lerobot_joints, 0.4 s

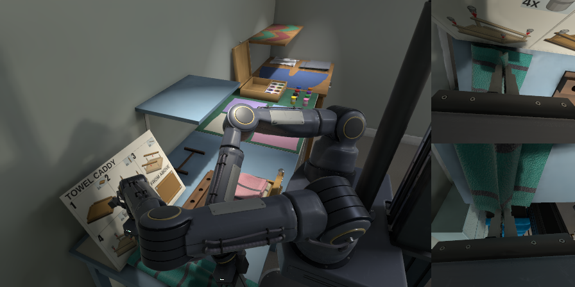R joints -33 95 39 70 -42 59 78, 221 258 59, -42 2 -91, 5 -100 -5, 3. L joints 35 76 51 76 -83 69 39, 564 238 58, -1 2 -100, 4 -100 -2, 4. Torso joints 592. Base. Camera 125 654 794, 34 -77 -54, -91 -41 0
{"right_j1.pos": -33.2, "right_j2.pos": 95.2, "right_j3.pos": 38.5, "right_j4.pos": 70.1, "right_j5.pos": -41.9, "right_j6.pos": 59.3, "right_j7.pos": 78.0, "right_grip.pos": 3, "left_j1.pos": 34.6, "left_j2.pos": 75.8, "left_j3.pos": 50.6, "left_j4.pos": 75.7, "left_j5.pos": -82.6, "left_j6.pos": 69.4, "left_j7.pos": 39.4, "left_grip.pos": 3, "t1.pos": 592.4, "forward.pos": 0.0, "left.pos": 0.0, "turn_left.pos": 0.0}

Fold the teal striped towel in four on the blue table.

{"right_j1.pos": -33.4, "right_j2.pos": 95.4, "right_j3.pos": 38.0, "right_j4.pos": 70.0, "right_j5.pos": -41.7, "right_j6.pos": 60.2, "right_j7.pos": 78.5, "right_grip.pos": 0, "left_j1.pos": 35.1, "left_j2.pos": 76.5, "left_j3.pos": 51.3, "left_j4.pos": 75.7, "left_j5.pos": -82.4, "left_j6.pos": 68.7, "left_j7.pos": 39.1, "left_grip.pos": 2, "t1.pos": 593.1, "forward.pos": 0.0, "left.pos": 0.0, "turn_left.pos": 0.0}
